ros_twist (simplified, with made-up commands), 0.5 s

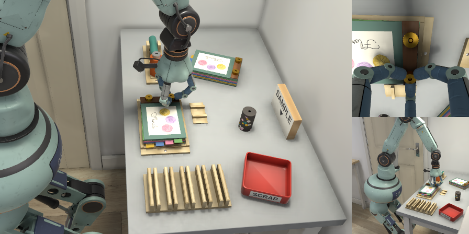R 345 90 837, -1 0 -100, 50 87 -1, 14, tips 0 -16 132, 13 7 132, -13 8 132. Base. Camera 199 -667 1558, 15 68 -72, 99 -14 7

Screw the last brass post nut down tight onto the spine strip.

twist: {linear: {x: -0.001, y: 0.001, z: 0.000}, angular: {x: -0.02, y: 0.00, z: -2.07}}
gripper: {position: 0.000}
thumb: {thumb_x: 0.000, thumb_y: 0.000, thumb_z: 0.000}
index: {index_x: 0.000, index_y: 0.000, index_z: 0.000}
middle: {middle_x: -0.001, middle_y: -0.002, middle_z: 0.000}
cmd_vel: {linear: {x: 0.000, y: 0.000}, angular: {z: 0.000}}
